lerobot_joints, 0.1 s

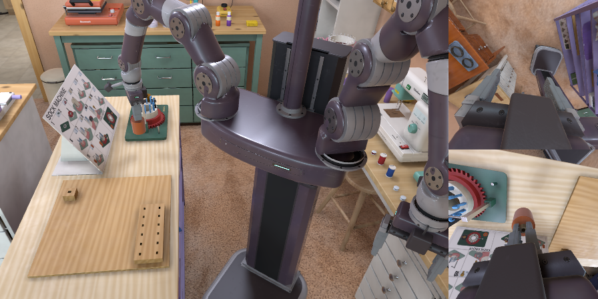R joints 98 38 30 86 1 25 115, 5 -591 993, 1 0 -100, 56 83 0, 14. L joints 43 11 9 128 0 32 -43, 272 388 1154, 0 0 -100, 0 -100 0, 94. Torso joints 873. Base. Camera 811 289 1738, -68 -40 -62, -53 85 3
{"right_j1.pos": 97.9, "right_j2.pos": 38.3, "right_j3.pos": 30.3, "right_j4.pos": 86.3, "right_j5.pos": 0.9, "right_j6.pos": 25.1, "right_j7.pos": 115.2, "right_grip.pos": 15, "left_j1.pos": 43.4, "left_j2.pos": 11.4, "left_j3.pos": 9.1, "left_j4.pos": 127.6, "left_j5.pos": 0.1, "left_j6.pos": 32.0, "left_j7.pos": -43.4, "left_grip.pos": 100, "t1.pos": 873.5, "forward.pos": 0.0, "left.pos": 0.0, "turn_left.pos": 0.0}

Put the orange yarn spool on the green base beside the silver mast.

{"right_j1.pos": 106.2, "right_j2.pos": 41.2, "right_j3.pos": 28.5, "right_j4.pos": 82.5, "right_j5.pos": -0.2, "right_j6.pos": 27.6, "right_j7.pos": 112.4, "right_grip.pos": 0, "left_j1.pos": 43.3, "left_j2.pos": 11.4, "left_j3.pos": 9.1, "left_j4.pos": 127.6, "left_j5.pos": 0.0, "left_j6.pos": 31.9, "left_j7.pos": -43.4, "left_grip.pos": 100, "t1.pos": 873.5, "forward.pos": 0.1, "left.pos": 0.1, "turn_left.pos": 0.0}
